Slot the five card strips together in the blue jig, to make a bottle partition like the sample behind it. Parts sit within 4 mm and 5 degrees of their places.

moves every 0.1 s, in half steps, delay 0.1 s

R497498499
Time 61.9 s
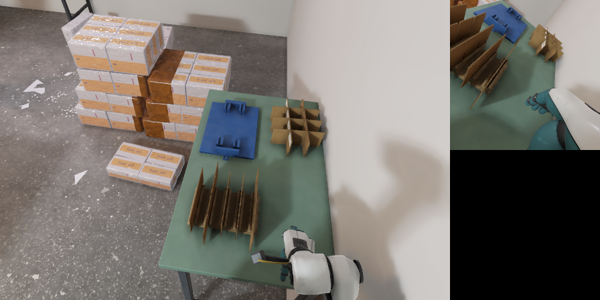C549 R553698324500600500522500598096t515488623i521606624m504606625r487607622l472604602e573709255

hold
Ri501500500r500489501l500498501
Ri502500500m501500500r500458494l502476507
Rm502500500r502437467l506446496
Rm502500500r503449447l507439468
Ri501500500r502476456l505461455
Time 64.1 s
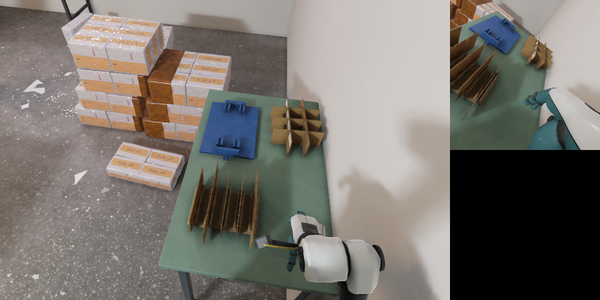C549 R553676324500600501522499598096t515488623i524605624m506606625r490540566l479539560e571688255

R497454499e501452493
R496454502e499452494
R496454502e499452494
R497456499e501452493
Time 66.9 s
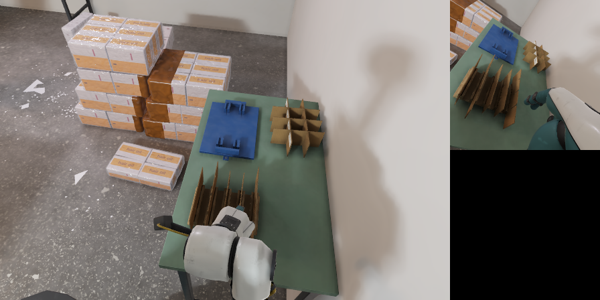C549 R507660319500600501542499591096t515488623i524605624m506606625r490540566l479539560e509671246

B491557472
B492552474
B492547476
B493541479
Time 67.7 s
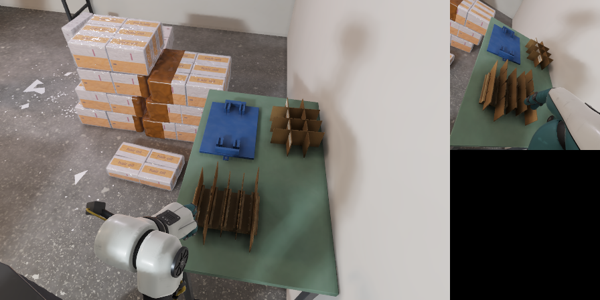C549 R479660321500600500554500584096t515488623i524605624m506606625r490540566l479539560e472671248

B499506497
B501504498
B505507498
B509513496
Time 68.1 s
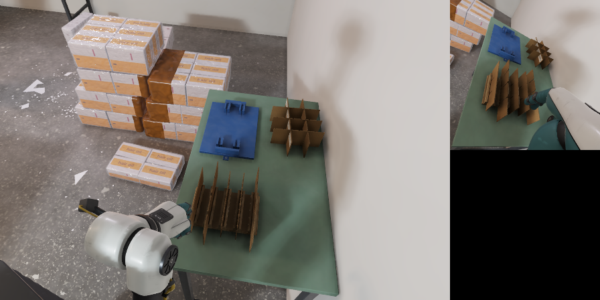C549 R477660322500600500555500584096t515488623i524605624m506606625r490540566l479539560e469671249

B513519494
B516525491
B520530489
B523535488
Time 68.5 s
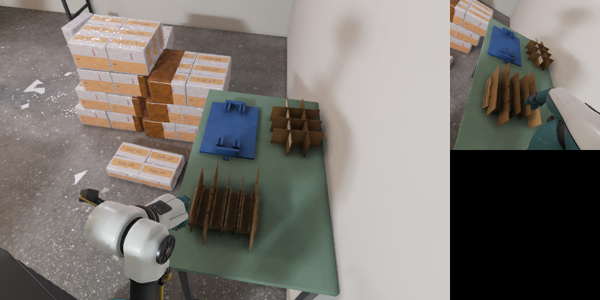C549 R475660328500600500556500583096t515488623i524605624m506606625r490540566l479539560e464671257

B526539486
B529543484
B533548483
B535551482
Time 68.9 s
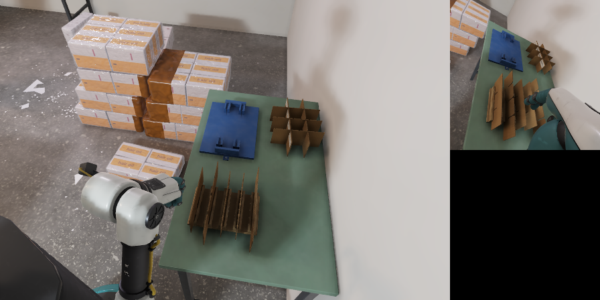C549 R470660342500600500560500580096t515488623i524605624m506606625r490540566l479539560e457671271

B537555480
B539557480
B540559479
B542561478
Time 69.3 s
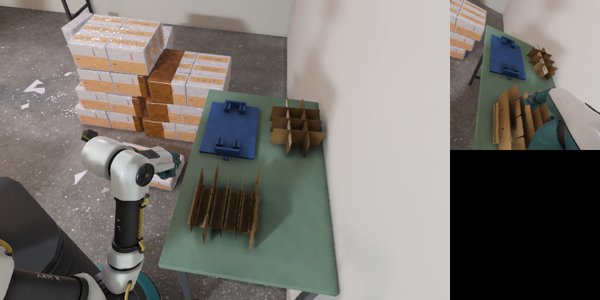C549 R464660363500600500564500577096t515488623i524605624m506606625r490540566l479539560e447671293

B543563477
B543563478
B543563477
B544563477
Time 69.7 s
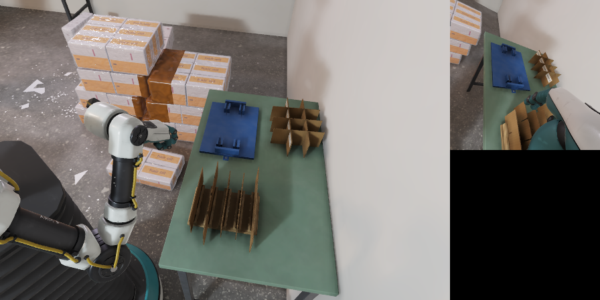C549 R459660387500600500569500573096t515488623i524605624m506606625r490540566l479539560e438671317

B543563477
B542562478
R498498501 B541560479
B540558480
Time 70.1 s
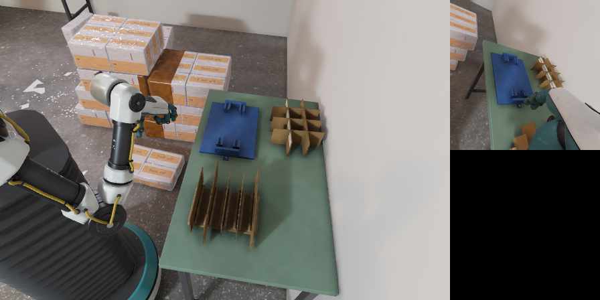C549 R456660412500600500573500568096t515488623i524605624m506606625r490540566l479539560e430671343

B537555480
B535551481
B532548483
B529544485
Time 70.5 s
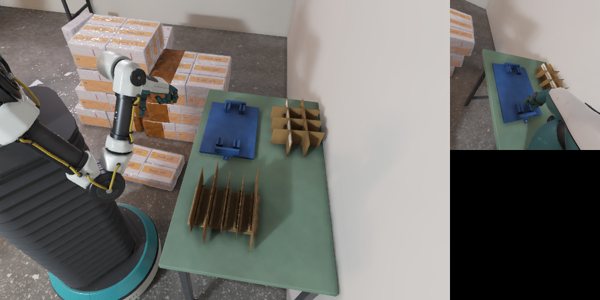C549 R454660432500600500577500564096t515488623i524605624m506606625r490540566l479539560e425671367

B527540486
B524535487
B520530489
B517525491
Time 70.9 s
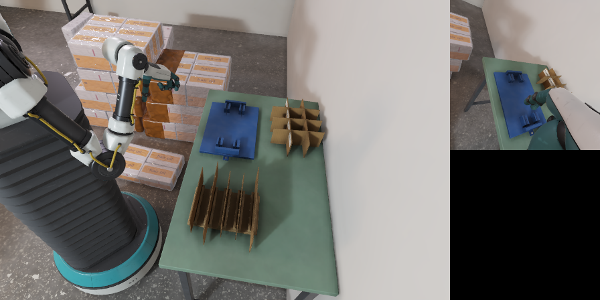C549 R454660450500600500580500560096t515488623i524605624m506606625r490540566l479539560e422671384

B514520493
B510515495
B505509497
hold
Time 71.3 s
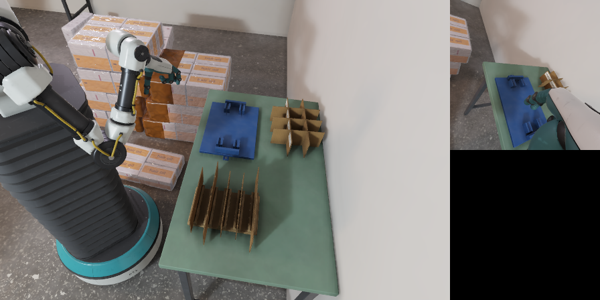C549 R454660458500600500581500559096t515488623i524605624m506606625r490540566l479539560e420671393

hold
hold
hold
hold
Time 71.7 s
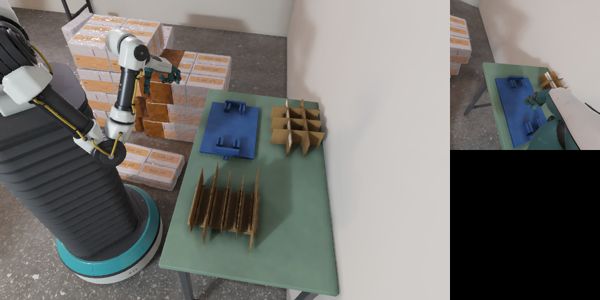C549 R454660459500600500581500559096t515488623i524605624m506606625r490540566l479539560e420671394

hold
hold
R497498503501500502500
R495500504503500503500
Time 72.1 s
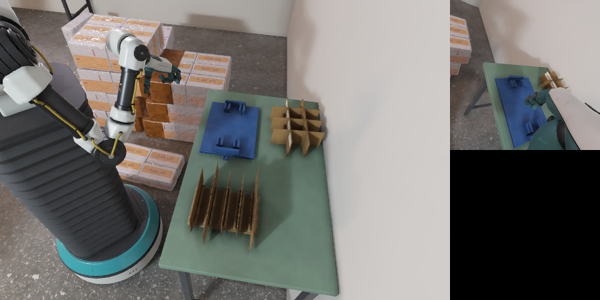C549 R454660459500600500581500559096t515488623i524605624m506606625r490540566l479539560e420671395

R492500508507502506500
R489500514510502509500
R487500519512502512500
R484502523515502513500
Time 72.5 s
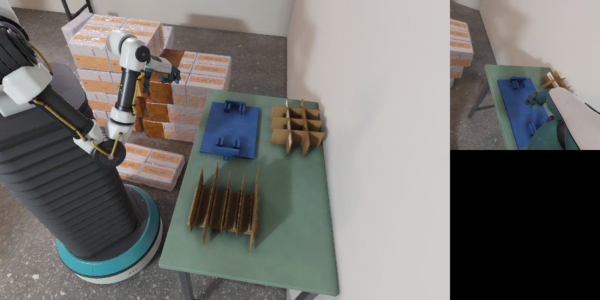C549 R453660460496600504581500558096t515488623i524605624m506606625r490540566l479539560e420671394

R480500524516504517500
R476500526520504520500
R474498529522506525500
R472496530525506531500
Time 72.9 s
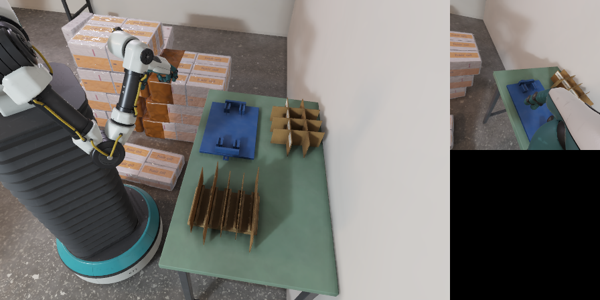C549 R449661465486598515582503557096t515488623i524605624m506606625r490540566l479539560e419671393

R468492532526508534500
R466490533528508538500
R464486532528510544500
R464482532528512549500
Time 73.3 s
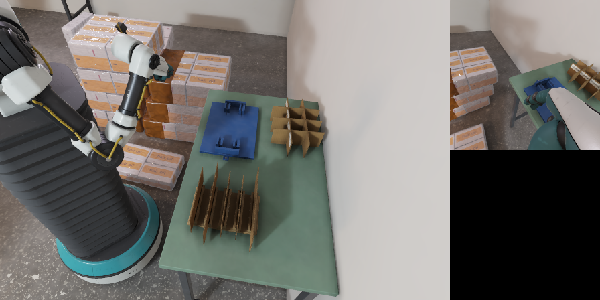C549 R443660471467589532584512554096t515488623i524605624m506606625r490540566l479539560e418671392

R465476529529514555500
R465470529530516561500
R469462525530518568500
R473456523528520573500
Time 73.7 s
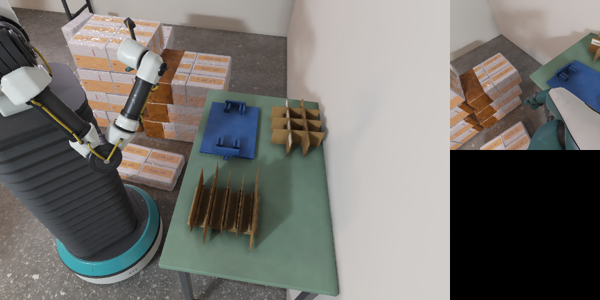C549 R435655477444566550581531550096t515488623i524605624m506606625r490540566l479539560e417672390

R480450520527520580500
R489446516525520585500
R500442509524520592500
R512440503522520598500
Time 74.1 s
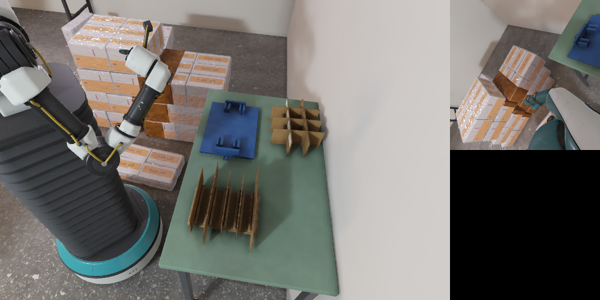C549 R431646481430528565567556549096t515488623i524605624m506606625r490540566l479539560e416672388

R525438498520520605500
R539442494518518608500
R552444488516516613500
R567452483514514619500
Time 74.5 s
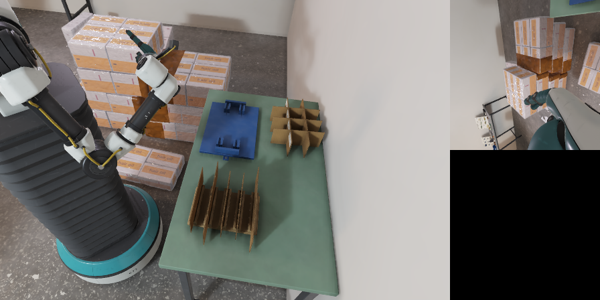C549 R435633482438474574529581552096t515488623i524605624m506606625r490540566l479539560e415672384

R582460477513512621500
R596470470515510627500
R608482463515508627500
R621496457518508630500
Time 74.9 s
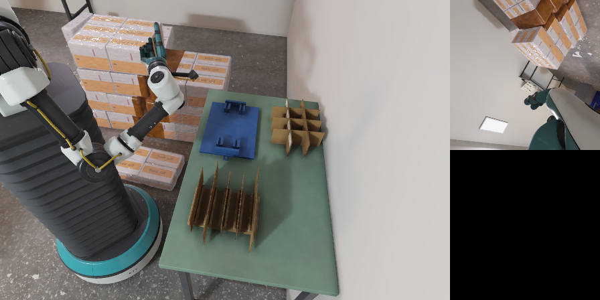C549 R450623478482436574470576558096t515488623i524605624m506606625r490540566l479539560e413672381

R633508449519508632500
R643522443522510633500
R652534432526512631500
R658546423529518629500
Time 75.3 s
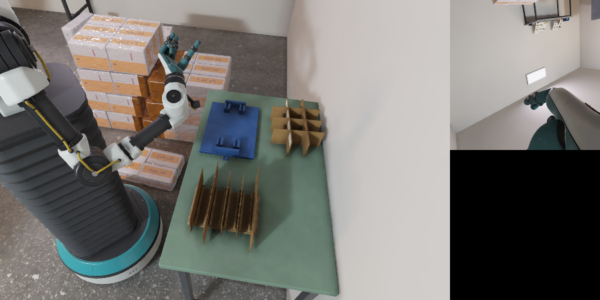C549 R480624467550443565427514567096t515488623i524605624m506606625r490540566l479539560e413671377

R656552417530524620500
R642554415527528609500
R626554415523530597500
R611552415521532587500
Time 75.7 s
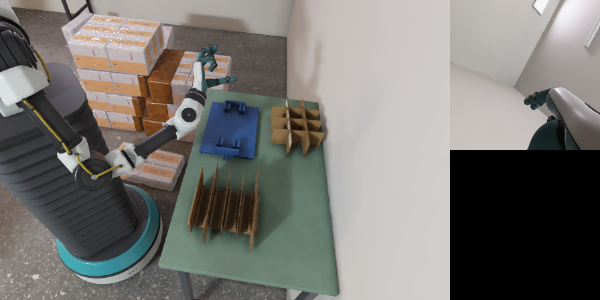C549 R507633453584482552446455571096t515488623i524605624m506606625r490540566l479539560e416668371

R600550414520534579500
R587548415518536571500
R576546416517536567500
R564546419516536565500
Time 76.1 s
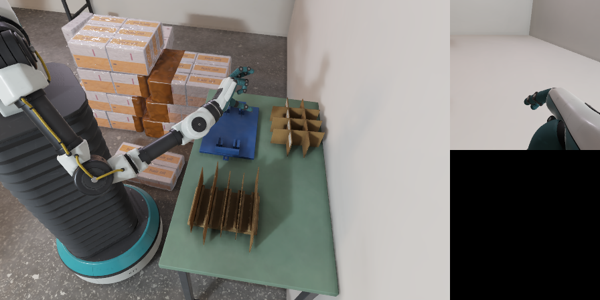C549 R531647434589531533500426567096t515488623i524605624m506606625r490540566l479539560e420663364

R554544419514536562500
R544542421515536559500
R531540423514536555500
R522536427515536553500
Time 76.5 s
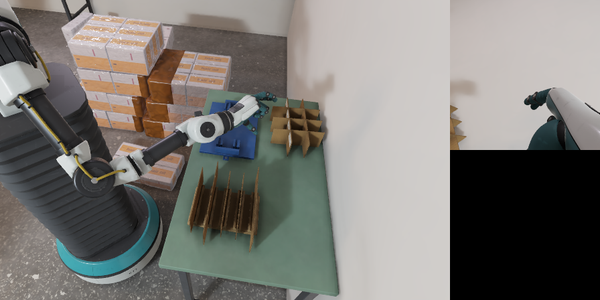C549 R541658417575563520545429554096t515488623i524605624m506606625r490540566l479539560e424657359

R514534428513536549500
R507532433512534547500
R500530436511532543500
R494524443510532542500
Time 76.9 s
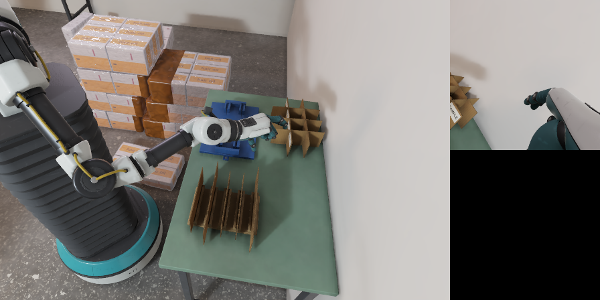C549 R544667403554583512577445534096t515488623i524605624m506606625r490540566l479539560e428652355

R490522448508530538500
R487518451509530535500
R484516455508528532500
R483512457506526528500
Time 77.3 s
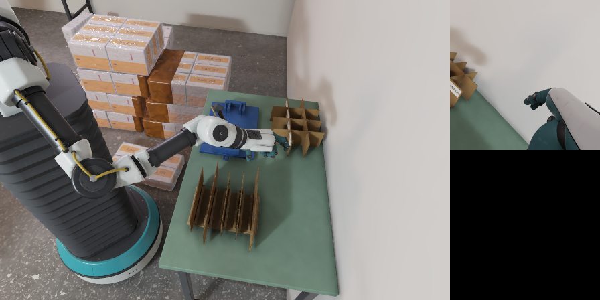C549 R542672393534594510593465514096t515488623i524605624m506606625r490540566l479539560e430647351

R482510464505522526500
R482508469504520524500
R483506472503518521500
R485502476501516517500
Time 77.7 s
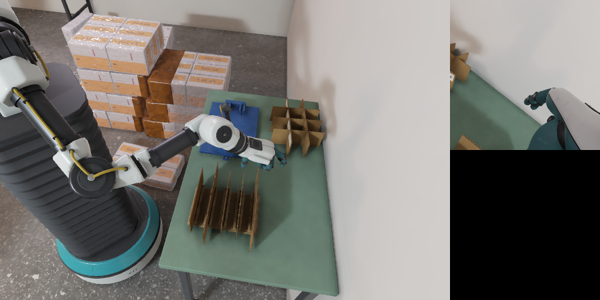C549 R539675385518598510598482498096t515488623i524605624m506606625r490540566l479539560e432643349

R487500480500512515500
R487500486501510513500
R491500489501508508500
R493498494501506506500
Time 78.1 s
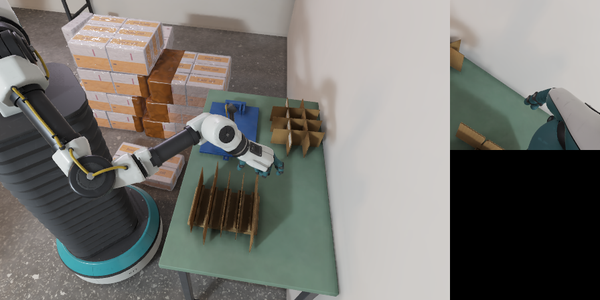C549 R536676381509599509599492489096t515488623i524605624m506606625r490540566l479539560e433641348

hold
hold
hold
hold
